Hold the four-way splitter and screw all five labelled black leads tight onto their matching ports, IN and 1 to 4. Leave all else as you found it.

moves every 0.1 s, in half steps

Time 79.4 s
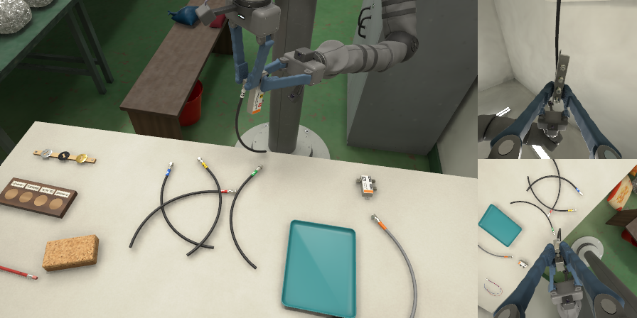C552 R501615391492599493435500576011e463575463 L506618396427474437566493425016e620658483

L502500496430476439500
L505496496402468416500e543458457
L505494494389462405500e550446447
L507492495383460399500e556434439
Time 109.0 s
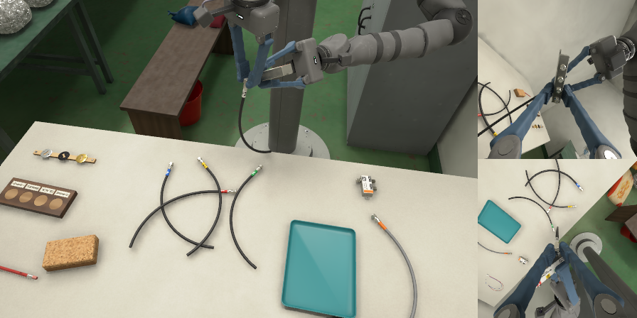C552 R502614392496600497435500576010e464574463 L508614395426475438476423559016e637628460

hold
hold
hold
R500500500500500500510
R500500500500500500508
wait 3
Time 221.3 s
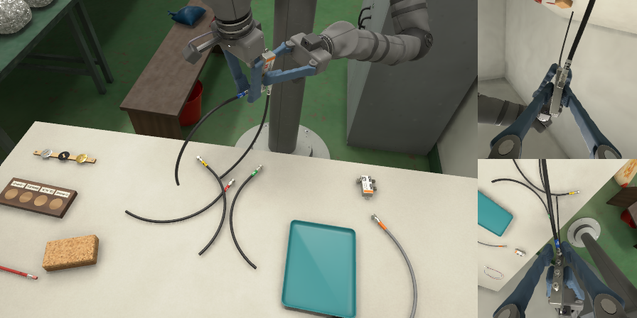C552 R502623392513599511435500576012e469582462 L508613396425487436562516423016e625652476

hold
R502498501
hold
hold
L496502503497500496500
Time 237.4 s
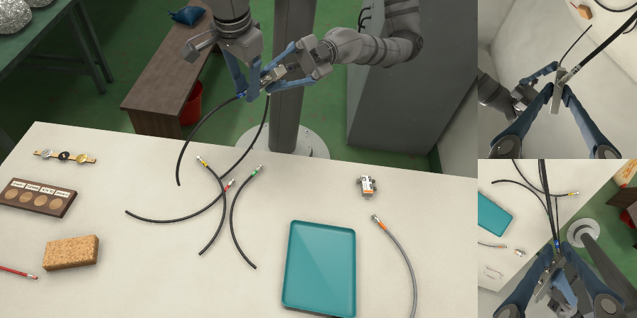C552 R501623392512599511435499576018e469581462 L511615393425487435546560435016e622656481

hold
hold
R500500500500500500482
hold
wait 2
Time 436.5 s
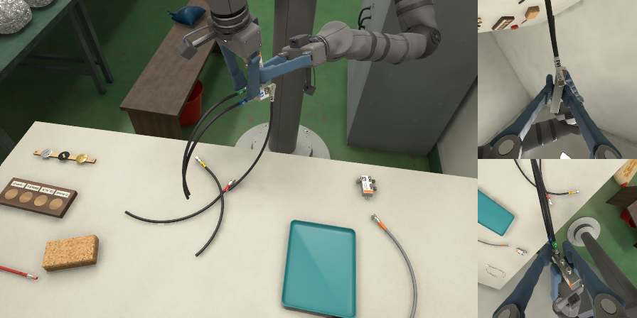C552 R501620392514598511436500577024e470579462 L505615397424487436562456435016e628647472

R496460495
R475448496497492501500 L513498493496498498500
R443456502496480500500 L533494479494492495500
R415490508491460500500e435502513 L566490460488486489500
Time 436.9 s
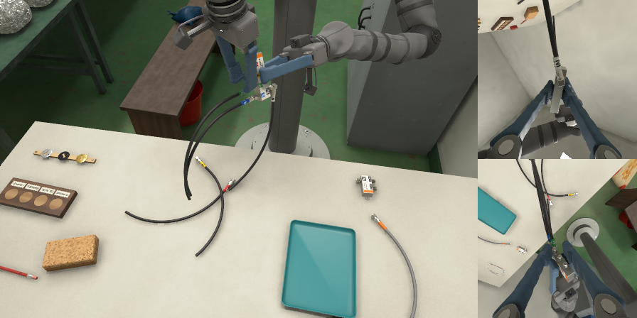C552 R498614391513599511433501574024e470575462 L507615396424487436562455436016e629647472

R401532514488438501500e404534520 L597484440483480485500
R403568518486422502500e399560525 L622480426479474480500
R416590519486410502500e407576528 L634478419477472479500
R426600516486406502500e424584529 L625478423480472478500
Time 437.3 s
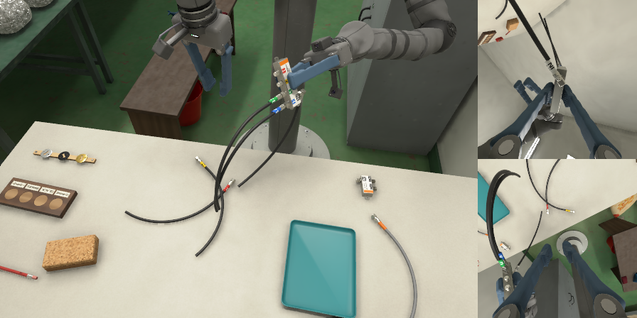C552 R484621393509599508412505547024e456581465 L523613387431488429564443448016e638642472

R442606513486402502500e443592527 L606482433482476482500
R453610507487402503500 L576486454487482486500
R463616506488402505500 L543492473
R469622504488404505500
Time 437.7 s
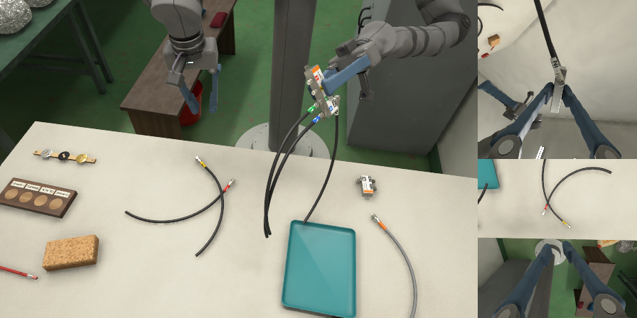C552 R476637395505600504400505497024e449596469 L536610378438487423564434459016e645638472

R469630504490406506500 L507498495
R471626503492418507500
R476608503493436505500
R483580502495456504500
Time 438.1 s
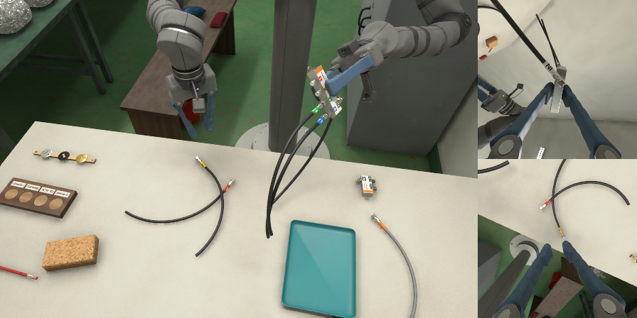C552 R471656395501600501411501454024e449611473 L537610377438487422564434460016e645638472

R490548502
hold
hold
hold
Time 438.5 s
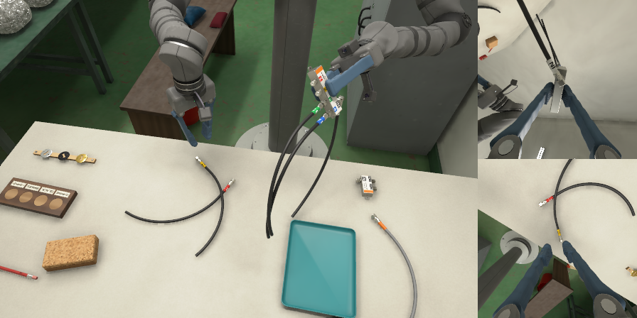C552 R470662396500600500417500445024e449615474 L537610377438487422564434460016e645638472

hold
hold
hold
hold
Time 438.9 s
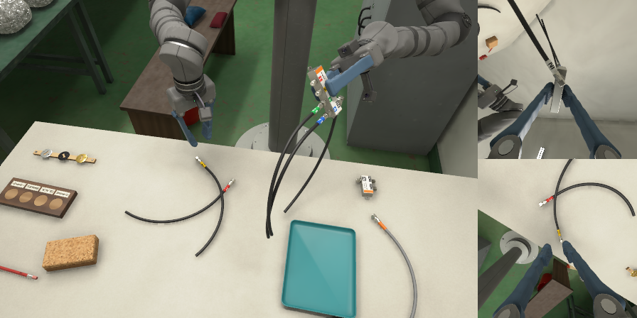C552 R470662396500600500417500445024e449615474 L537610377438487422564434460016e645638472

hold
hold
hold
hold
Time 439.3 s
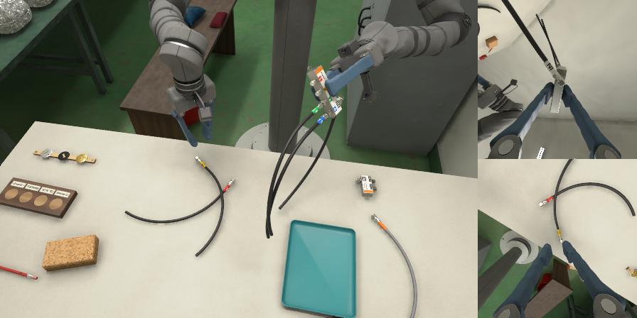C552 R470662396500600500417500445024e449615474 L537610377438487422564434460016e645638472

hold
R501514494500496500494
R502532488500492500500
R504556479500488500500
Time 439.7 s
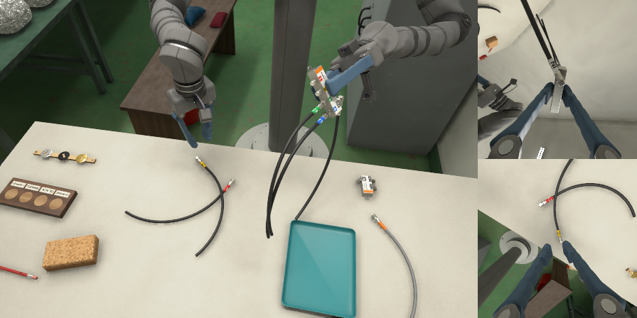C552 R470663395500600500417500444024e450616474 L537610377438487422564434460016e645638472

R503574477500484500500
R501588480498486499500
R503592486498490499500
R499584493
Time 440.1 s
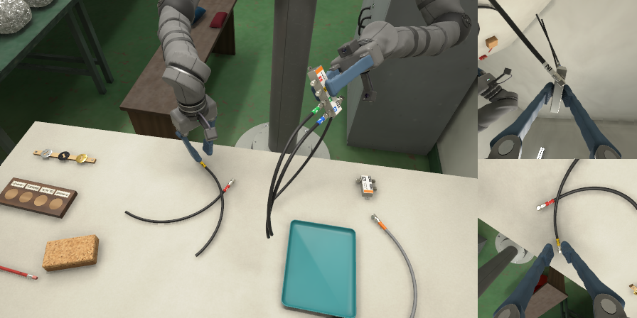C552 R471675392501600501422501438018e455618473 L537610377438487422564434460016e645638472

R502568496
R501548498
R500536500
R500526500
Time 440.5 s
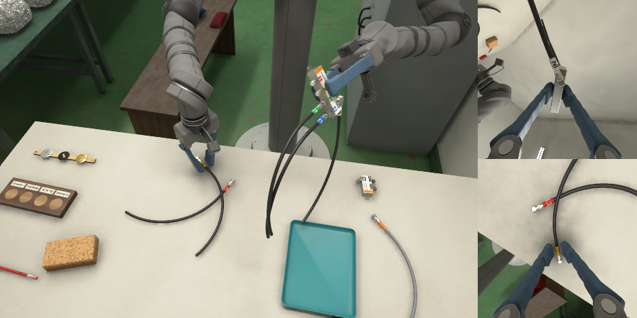C552 R471684392500600500422501437018e457621474 L537610377438487422564434460016e645638472

R500518500
R500510500
hold
hold
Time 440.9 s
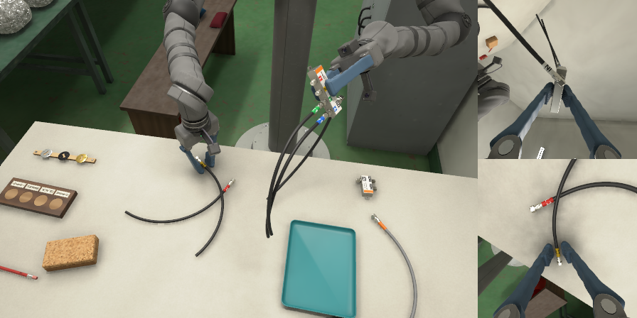C552 R471686392500600500422500437017e457622474 L537610378438487422564434460016e645638472

hold
hold
hold
hold
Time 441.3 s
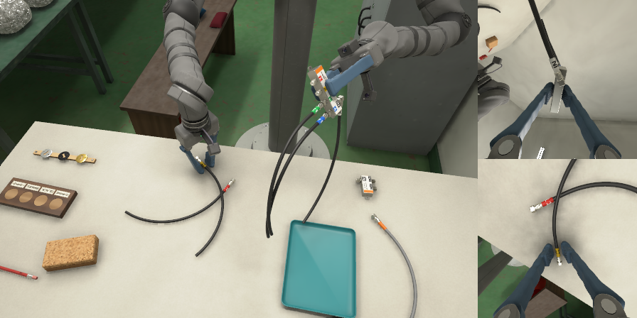C552 R471686392500600500422500437017e457622474 L537610378438487422564434460016e645638472

hold
hold
R500508500500500500491
hold
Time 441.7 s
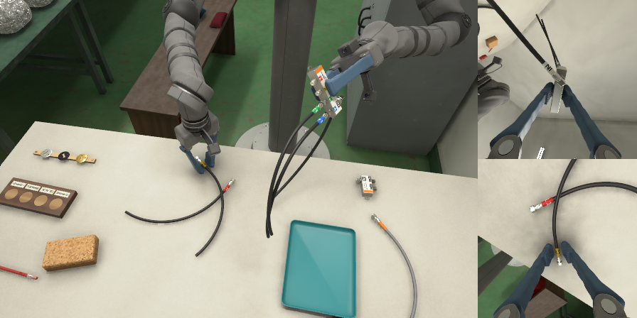C552 R471686392500600500422500437017e457622474 L537610378438487422564434460016e645638472

hold
hold
hold
hold
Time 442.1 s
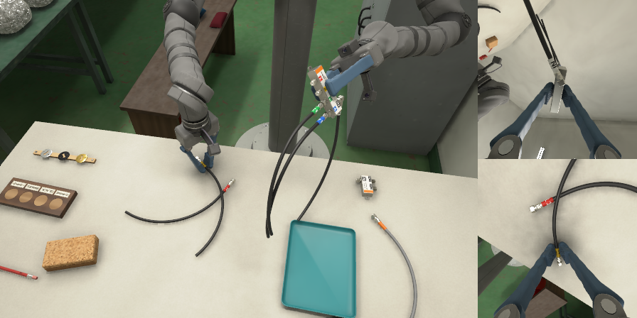C552 R471686392500600500422500437008e457622474 L537610378438487422564434460016e645638472

hold
R500506500500500500495
hold
hold
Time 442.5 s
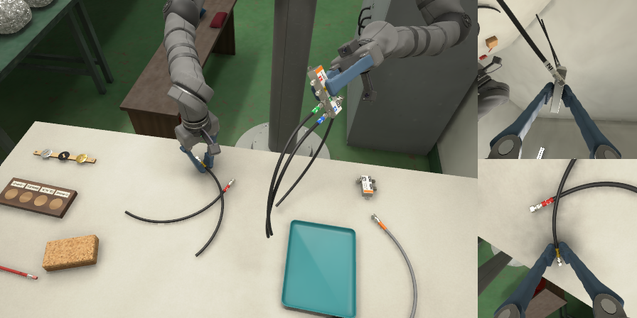C552 R471686392500600500422500437008e457622474 L537610378438487422564434460016e645638472

hold
hold
hold
hold
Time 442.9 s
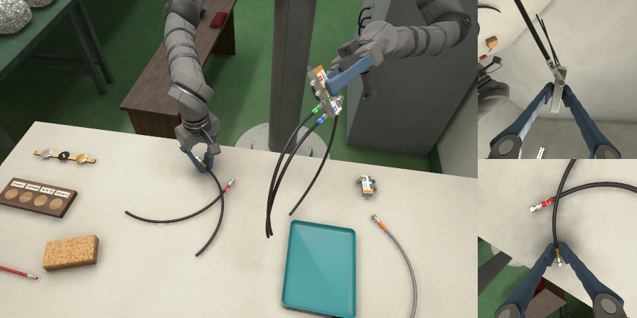C552 R471686391500600500422500437006e457622474 L537610378438487422564434460016e645638472

hold
hold
hold
hold
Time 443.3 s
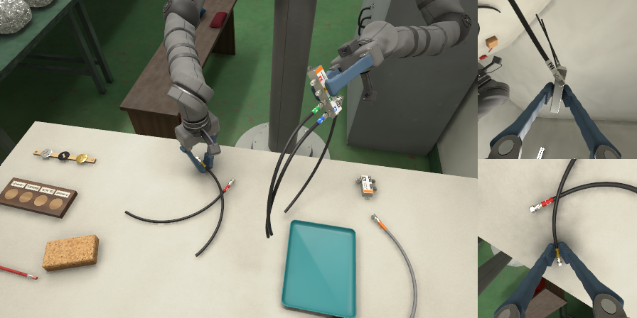C552 R471686391500600500422500437006e457622474 L537610378438487422564434460016e645638472

hold
R499480502
R499452502
R500410500
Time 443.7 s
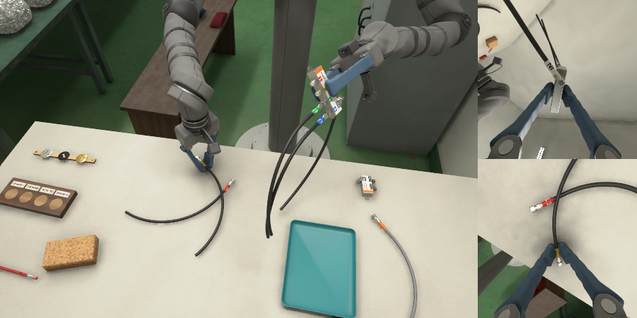C552 R471684392500600500422500437006e457622474 L537610377438487422564434460016e645638472

R498378499
R498360499500502500500
R500352500502508501500
R501354498499524502500
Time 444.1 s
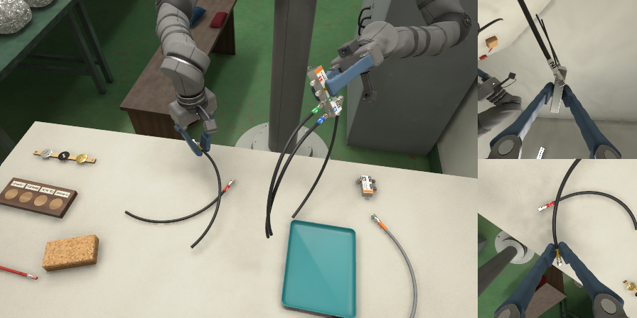C552 R471665392500600499421500438006e453615472 L537610378438487422564434460016e645638472

R504360497499540502500
R505372498498554504500
R508380497496564503500 L496500503
R512388495496568503500 L480500512500504500500
